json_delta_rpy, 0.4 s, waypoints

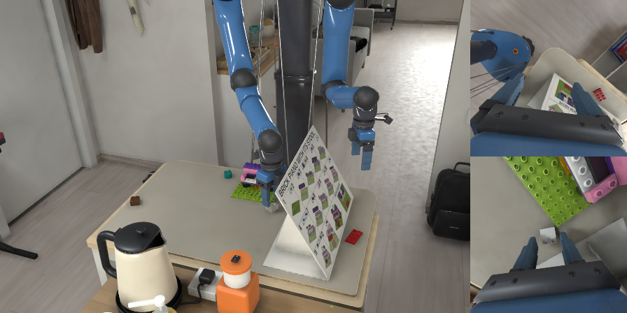R 504 100 50, 0 0 -100, -90 43 0, 46. L 323 358 151, 0 0 -100, 89 46 0, 94. Base. Camera 1712 520 938, -79 -36 -49, -38 92 -6

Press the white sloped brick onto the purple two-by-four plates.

{"right": {"position": {"x": 0.3, "y": 0.1, "z": -21.5}, "rotation": {"roll": 0.0, "pitch": 0.0, "yaw": 0.5}}, "left": {"position": {"x": -0.1, "y": -0.2, "z": 0.0}}}
